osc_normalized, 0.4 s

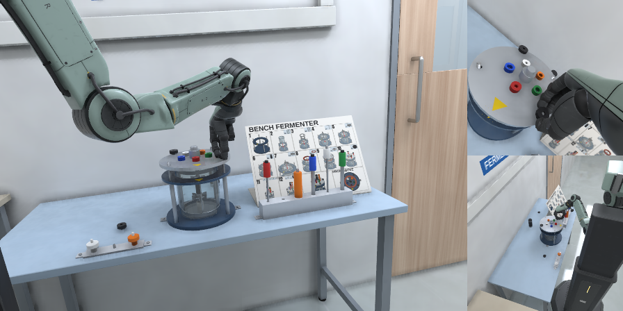R 450 375 219, -1 0 -100, -9 100 0, 19, tips 18 36 148, 31 74 150, 8 73 149, -13 50 69. Base. Camera 321 -535 439, 17 95 -24, 98 -20 -8

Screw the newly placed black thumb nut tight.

[0.002, -0.003, 0.000, -0.003, -0.006, -0.465, 0.93, 0.000, 0.000, 0.000, -0.004, -0.006, -0.004, 0.000, 0.000, 0.000, 0.000, 0.012, -0.009, 0.000, 0.000, 0.000]
